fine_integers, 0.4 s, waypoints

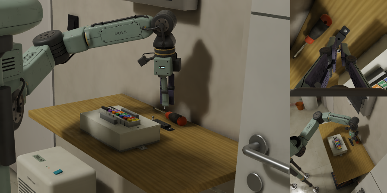R 719 -214 94, 9 -3 -100, -96 -27 -8, 7. Base. Camera -564 -897 543, 82 49 -29, 52 -85 3
71880,-21390,9402,-24755,18780,-1447,743,0,0,0

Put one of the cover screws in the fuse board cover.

65520,-21952,12008,-18455,25329,-289,39,29,-9,6
